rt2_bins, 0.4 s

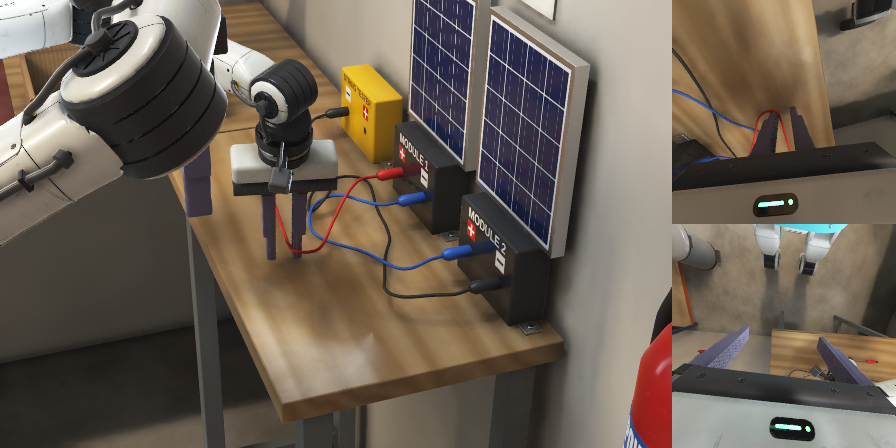R 373 3 285, 0 0 -100, 0 100 0, 128. L 522 237 29, 3 24 -97, -99 14 0, 23. Camera 260 -918 767, 24 83 -51, 96 -27 1

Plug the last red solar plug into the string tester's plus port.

0 128 128 128 128 128 128 0 128 128 135 128 128 128 195
